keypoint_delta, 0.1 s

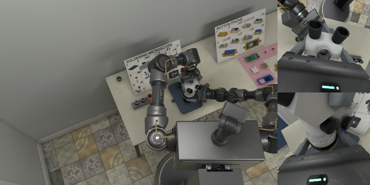R 262 1582 745, -89 38 27, 28 -1 96, 98. L 256 1476 747, 12 94 -31, -93 0 -37, 98. Base. Camera 1704, -5 90 43, 100 6 0

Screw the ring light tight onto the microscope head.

R483500466497498579563498547 L500497500512500503488499493 B500500500
